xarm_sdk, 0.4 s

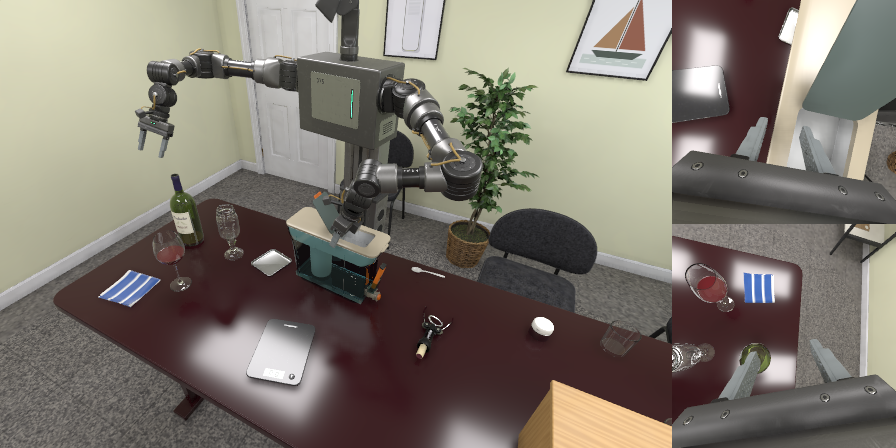R 578 -531 1191, 45 -8 -89, 43 -85 29, 70. L 406 227 1024, 3 -35 -94, -100 -9 0, 46. Base. Camera 1141 759 1722, -66 -48 -57, -60 80 2
right.set_servo_cartesian([578.2, -531.1, 1190.6, 161.9, -20.2, 33.3])
right.set_gripper_position(541)
left.set_servo_cartesian([406.3, 227.1, 1024.3, 179.8, -20.6, -84.5])
left.set_gripper_position(353)
base.move(0.0, 0.0, 0.0)

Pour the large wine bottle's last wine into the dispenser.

left.set_servo_cartesian([405.6, 229.3, 1042.2, 179.9, -20.4, -84.6])
left.set_gripper_position(355)
